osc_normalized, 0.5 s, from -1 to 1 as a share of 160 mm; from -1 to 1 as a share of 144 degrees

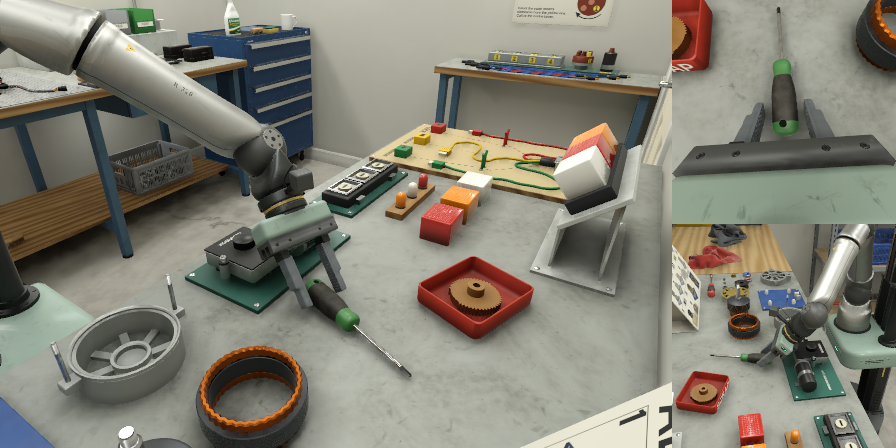R 477 364 24, 62 -19 -76, -29 -96 0, 49. Base. Camera 784 -44 415, -50 72 -48, 82 57 0

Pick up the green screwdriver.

[0.008, -0.003, -0.025, 0.000, 0.000, 0.000, 0.83, 0.000, 0.000, 0.000]
